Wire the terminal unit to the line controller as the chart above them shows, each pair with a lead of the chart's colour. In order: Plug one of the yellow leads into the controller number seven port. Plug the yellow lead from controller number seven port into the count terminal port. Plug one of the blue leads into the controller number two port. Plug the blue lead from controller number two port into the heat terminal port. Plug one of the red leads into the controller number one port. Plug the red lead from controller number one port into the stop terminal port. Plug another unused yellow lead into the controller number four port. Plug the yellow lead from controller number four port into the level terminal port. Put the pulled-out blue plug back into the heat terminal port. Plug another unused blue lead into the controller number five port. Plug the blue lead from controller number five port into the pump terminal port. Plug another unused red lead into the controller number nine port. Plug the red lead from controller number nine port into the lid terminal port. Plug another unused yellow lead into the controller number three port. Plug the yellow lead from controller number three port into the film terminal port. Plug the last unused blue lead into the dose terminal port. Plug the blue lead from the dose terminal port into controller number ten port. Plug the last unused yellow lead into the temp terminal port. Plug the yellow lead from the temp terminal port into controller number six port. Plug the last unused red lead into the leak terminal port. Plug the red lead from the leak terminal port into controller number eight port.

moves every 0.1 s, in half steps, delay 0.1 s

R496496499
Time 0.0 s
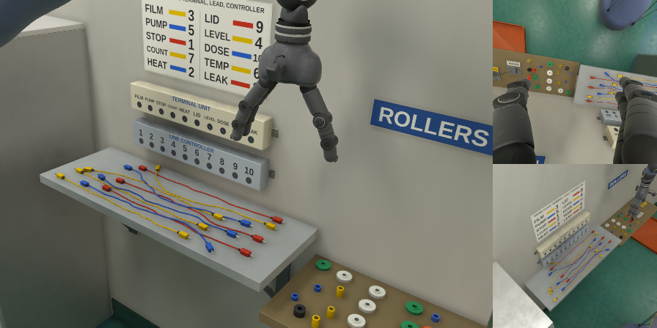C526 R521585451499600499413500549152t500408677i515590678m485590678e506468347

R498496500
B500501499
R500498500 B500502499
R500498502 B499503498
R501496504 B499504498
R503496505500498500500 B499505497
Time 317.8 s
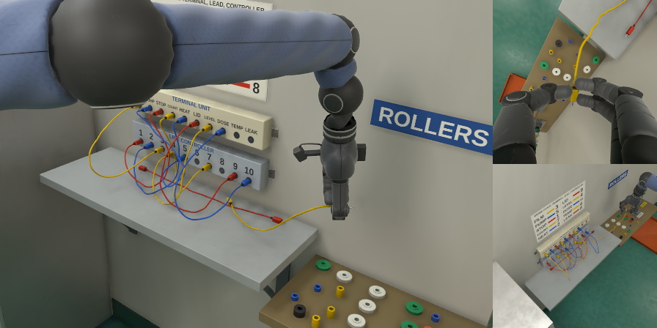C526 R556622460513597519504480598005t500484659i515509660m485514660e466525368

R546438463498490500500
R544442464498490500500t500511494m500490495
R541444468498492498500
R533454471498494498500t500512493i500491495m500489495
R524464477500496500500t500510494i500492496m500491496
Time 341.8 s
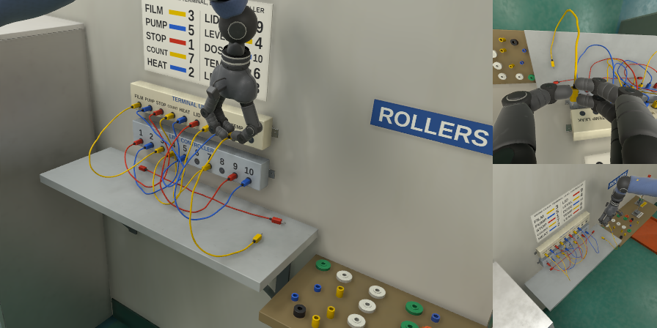C526 R492609507496598518420486558004t500484659i515509660m485514661e461503389

R456538586502496500500e502522579
R474542587502496500500t500511493m500490495
R496538580502496500500t500513493i500490495m500489495
R510536566500496500500t500514492i500489494m500488494
R519528549t500514491
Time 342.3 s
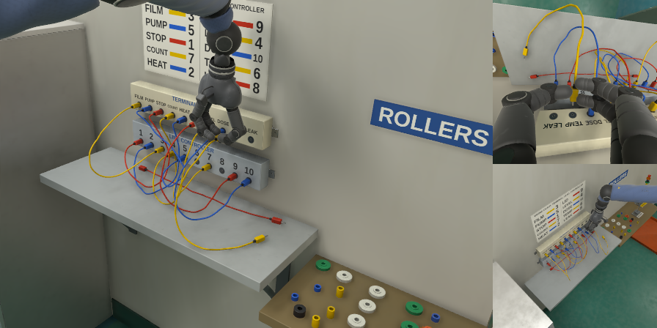C526 R488620529495598517418486555004t500484659i515509661m485514661e460508411

R517520535502498498500i500489493m500487493
R509508518502498498500t500513492i500490494m500488494
Rt500512493i500491495m500489495
Rt500511494i500492495m500490495
hold
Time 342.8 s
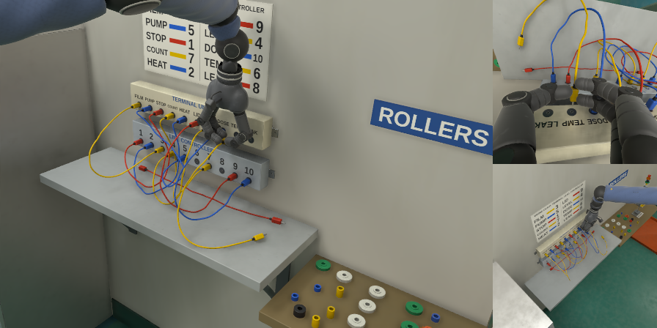C526 R490623534495598518417486554004t500484659i515509661m485514661e460511417

hold
hold
R498498500
R498498500
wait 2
R498496500
hold
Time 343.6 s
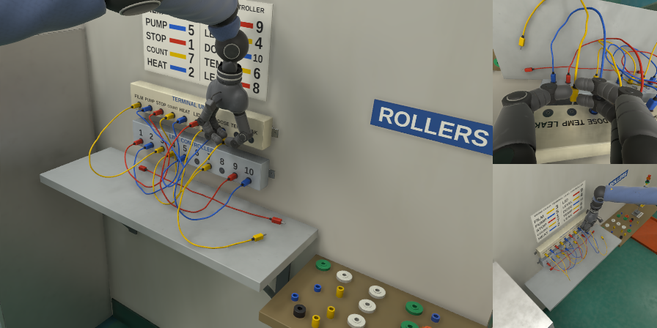C526 R491623534495598518417486554004t500484659i515509661m485514661e460511417

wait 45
R498496502
R501494506500498498500
R503492509
R503492509
R503492509502500500500
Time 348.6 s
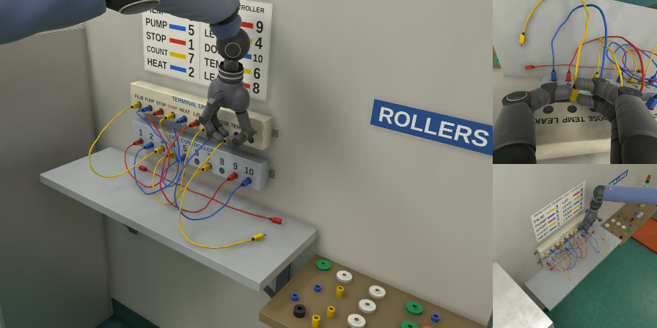C526 R492622536495598518416486553004t500484659i515509661m485514661e459511418

R501496506
R503500507
R503502507
R503500507
R503496509
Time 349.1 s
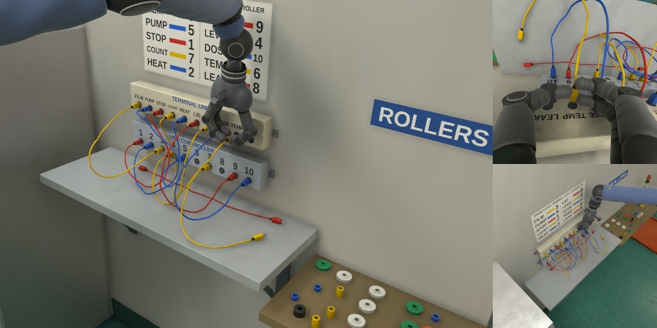C526 R493623538495598519416486553004t500484659i515509661m485514661e459512420

R503494509e494502523
R502494510i500491495
R504494513t500513492i500490494m500489494
R504498511t500514492i500489494m500488494
R506496513t500515491i500489493m500487493
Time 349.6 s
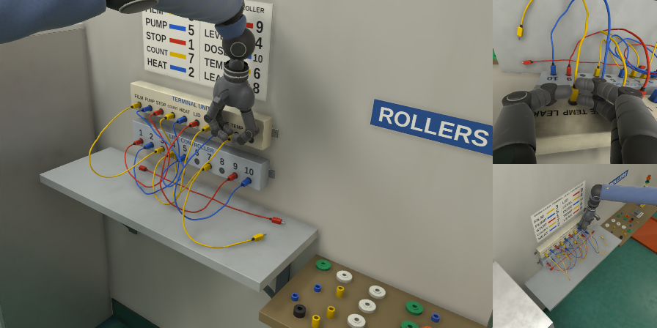C526 R495623539495598518416486553004t500484659i515509661m485514661e458511423

R508496515
R509496518
R509496518
R498498502500500500500
R498498500
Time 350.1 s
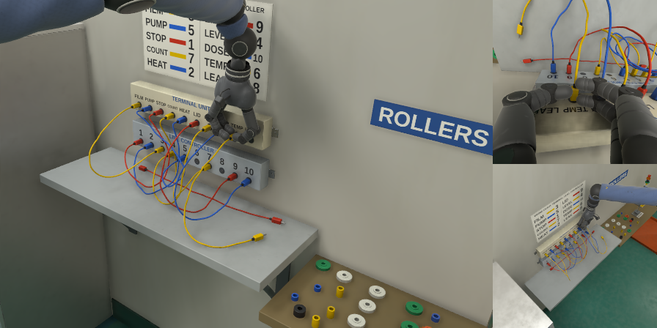C526 R495623540495598519416486553004t500485659i515509660m485514661e458512425

hold
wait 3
R498498502
R498498500t500511493i500492495m500491495
Rt500502497i500502498m500499497
Rt500494500i500510500m500506499
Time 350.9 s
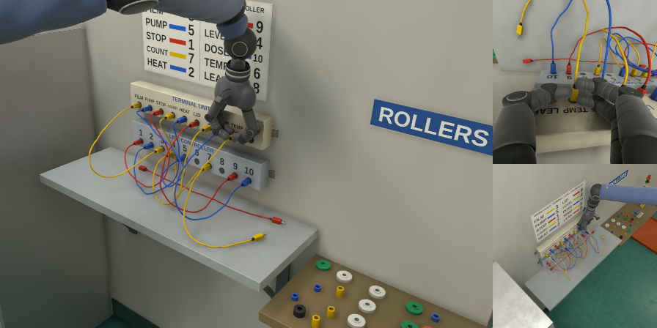C526 R495623540495598518416485553006t500484658i515511659m485515660e458512424

Rt500492501i500512501m500508500
Rt500492501i500511501m500508500
R496492497t500496500i500505500m500507501
R493488495t500499499m500506501
R486476486
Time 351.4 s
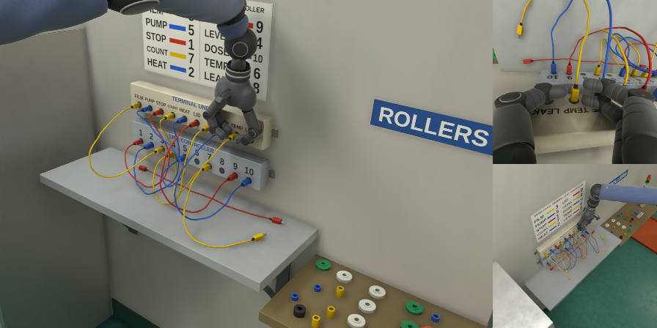C526 R495622540495598518416485553024t500476659i515522660m485523660e458511423

R484468473m500499500
R493488456
R507520442500502500500m500497500
R522550439505510497500
R529566442507518493500e525546433
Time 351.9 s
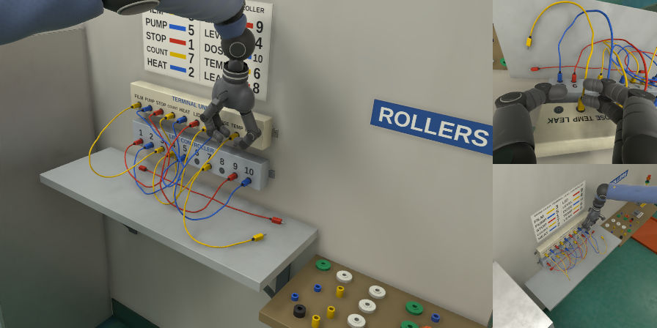C526 R497627526498598521419486557023t500476658i515522660m485522660e462513409

R529572444509522491500e521544430
R529570446509524491500
R529572446510524489500
R529570446508524487500
R531568446508524487500
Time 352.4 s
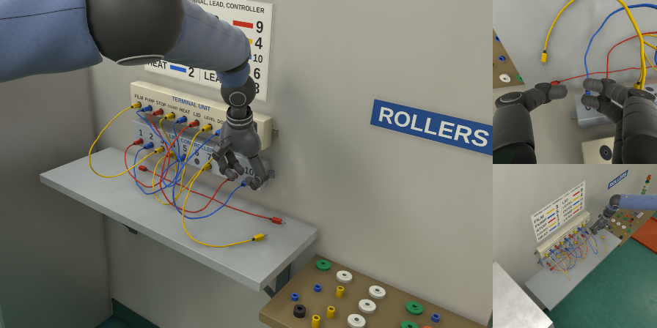C526 R505645513510596527430488571023t500476658i515522660m485522660e467524391

R531570446508524487500e508546449
R528572448508524487500e506546458
R523572455506522489500e505548468
R512566474503514492500e504544488
R504552490503506496500e503534505
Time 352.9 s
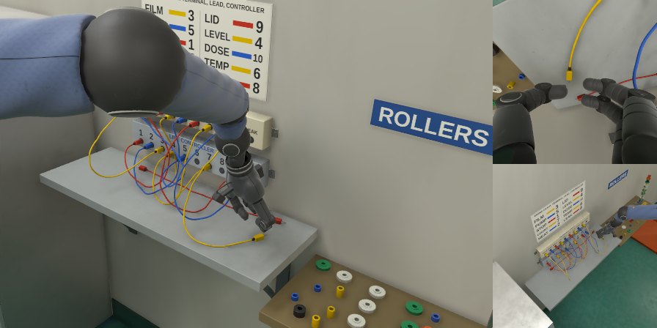C526 R513665501525593529444490582023t500476658i515522660m485522660e468536381

R498528500
hold
hold
hold
hold
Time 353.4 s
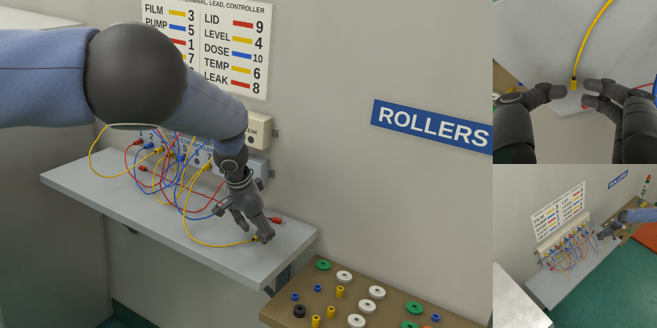C526 R513668501525592529445489583023t500476658i515522660m485522660e468537381

hold
R498496502
hold
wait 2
R498504502t500501500i500499500m500499500
R498514502500502500500t500505498i500496498m500496498
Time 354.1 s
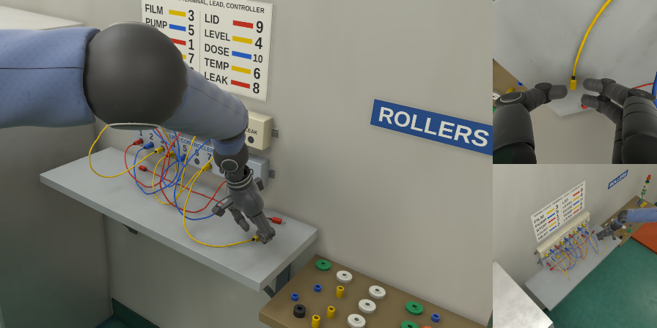C526 R513669501525592529445489583023t500477658i515522660m485522660e468538382

R498520500500504500500t500501499i500499499m500499499
R498518500t500506497i500495498m500495498
R498514500500502498500t500500501i500500501m500500501
R498510500t500504499i500496499m500496499
Rt500499501i500500501m500500501
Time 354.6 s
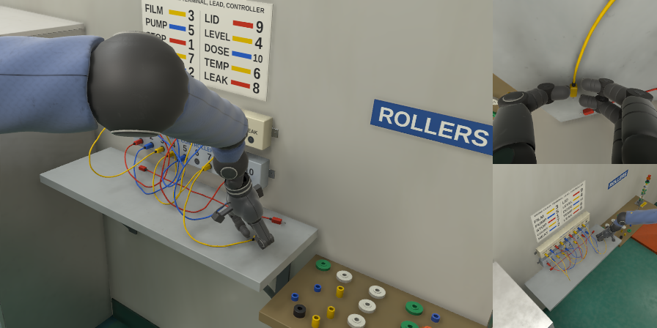C526 R513674501526592528447489584015t500481657i515518659m485518659e469541384

Rt500498501i500501501m500501501
Rt500498502i500502502
Ri500502503
Rt500504500i500498502m500496500
Rt500505500i500497501
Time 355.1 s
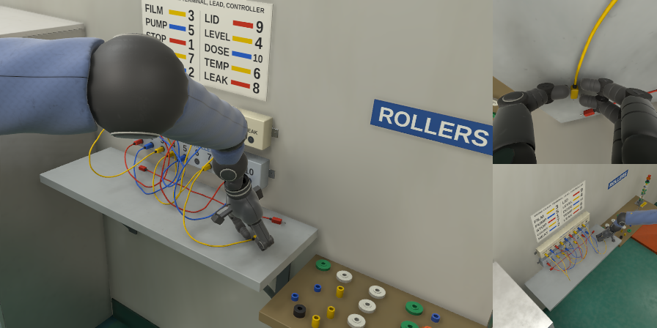C526 R513674501526592529447489584014t500481658i515517659m485518660e469541383

R498500500t500505500i500496501m500495500
Rt500504501i500496501m500496501
Rt500499500i500496501m500499500
Ri500496501m500501500
Ri500496500
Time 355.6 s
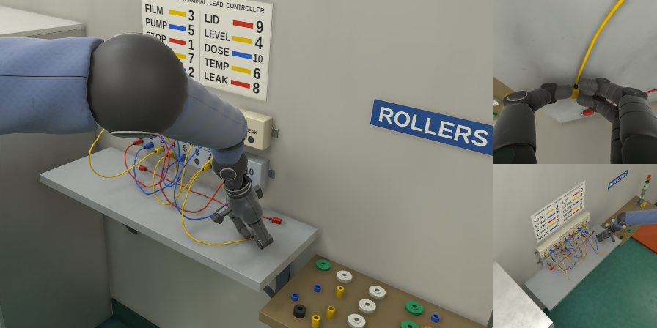C526 R513674502526592529447489584007t500484659i515513659m485514660e469541384

Ri500496501
Ri500496501
Ri500496501
Ri500496501
Rt500501500i500501501m500499500
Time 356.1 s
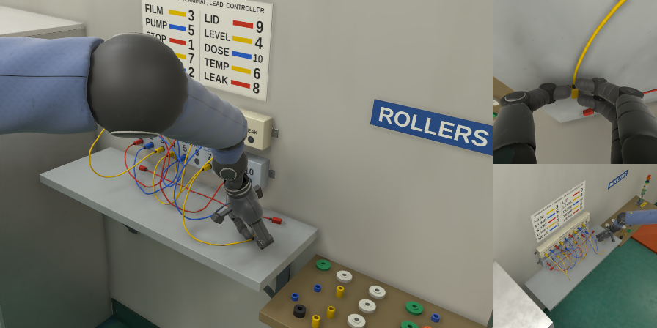C526 R513674502526592529447489584007t500483659i515509659m485515661e469541384

Rt500506498i500497499m500495498
Rt500511495i500494497m500491496
Rt500514492i500490495m500489494
Rm500489494
hold
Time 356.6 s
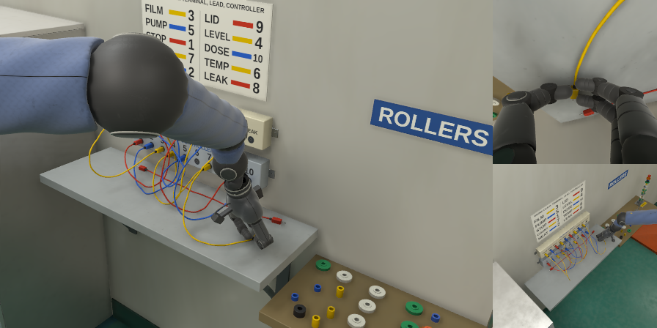C526 R513674502526592529447489584004t500485659i515509659m485513660e468541384

Ri500489495
hold
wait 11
R495490495
R493478491498498500500
R490462488498496500500t500512493i500490495m500490495
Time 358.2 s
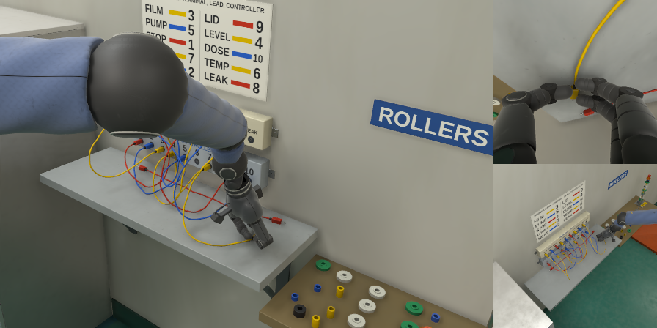C526 R513672501526592528446490584004t500485659i515509660m485513660e468540382

R484450485498496498500t500510495i500492496m500492496e498474486
R477436476496494497500
R468426469496492499500
R462418460496490499500t500511494i500491496m500491495
R456414455494490499500t500512493i500490495m500490495e490462446
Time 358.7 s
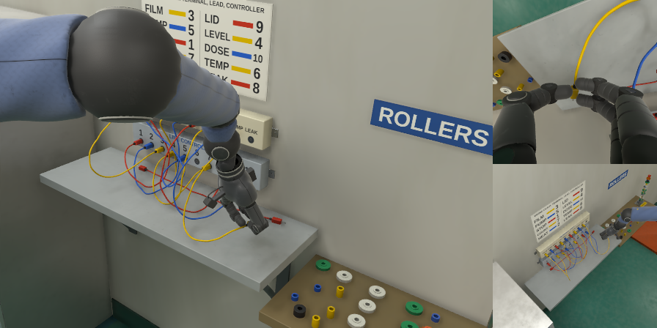C526 R507656493526593528441493580004t500485659i515509660m485513661e467531371

R448412458494488499500t500513492i500489494m500489494e488458448
R439416462494486499500t500514492i500488494e487462451
R426428470492484497500m500488493e489470466
R414438479490484496500t500514491e491472478
R405446489490482496500e493472493
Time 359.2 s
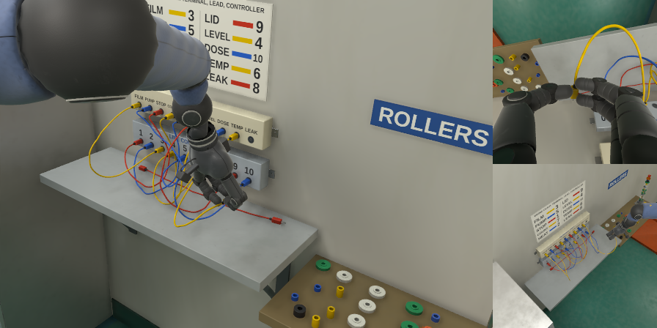C526 R489636484525593526431499572004t500485659i515509660m485513661e464521359

R401452499490482496500e495472505
R399468513492484497500e499476530
R396486529492486499500e505480549
R400500545494488499500t500513492i500489494m500489494e505480572
R403512552496490499500t500512493i500490495m500490495e505486584
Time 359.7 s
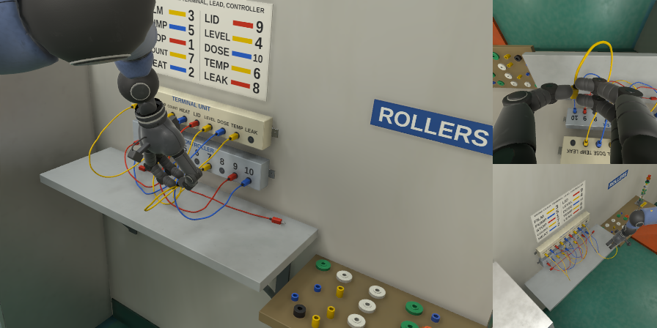C526 R463630489525594524421505561004t500485659i515509660m485513661e463513369

R407518554496492499500t500510494i500491495m500491495e504490590
R409524555496492499500e503498596
R415538556498494500500e501508599
R425548555500496500500
R438552549500496500500
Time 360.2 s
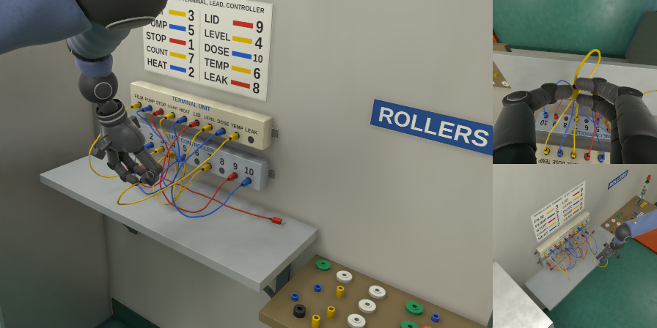C526 R441639503525594523418508557004t500485659i515509660m485513661e464512396

R449548545t500511493i500490495
R458538534500498500500
R468528525t500511494i500491495e498518542
R482514513e499508520
hold
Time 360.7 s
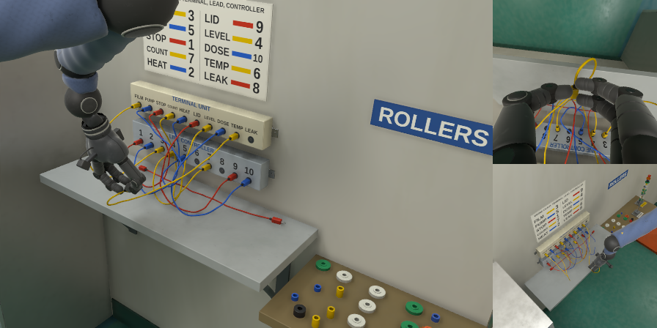C526 R431649512524594523417508555004t500485659i515509660m485513661e462517412

hold
hold
R499502520
R501506543500498500500
R511510562
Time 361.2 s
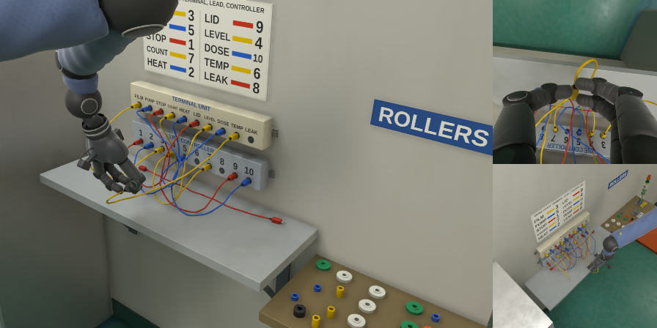C526 R432650516524594523417508555004t500485659i515509660m485513661e462518416

R519512574500498498500
R531512574e488514551
R542506571t500512493i500490495m500490495e490510541
R551502565t500513492i500489494m500489494e493514529
R558504558t500514491i500488493m500488493e497520522
